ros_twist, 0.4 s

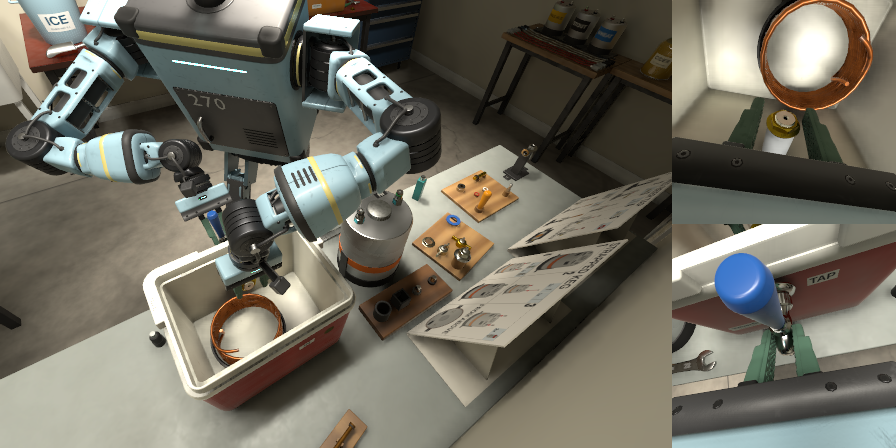R 389 77 916, 45 51 -73, 70 -71 -6, 20. L 495 186 924, -3 -13 -99, 70 -71 7, 45. Base. Camera 807 392 1542, -64 -8 -76, -19 98 6

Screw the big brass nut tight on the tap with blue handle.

right_twist: {linear: {x: -0.005, y: 0.005, z: 0.002}, angular: {x: -0.85, y: -0.85, z: -0.05}}
right_gripper: {position: 0.000}
left_twist: {linear: {x: 0.006, y: -0.004, z: 0.002}, angular: {x: 0.84, y: 0.84, z: 0.05}}
left_gripper: {position: 0.045}
cmd_vel: {linear: {x: 0.000, y: 0.000}, angular: {z: 0.000}}
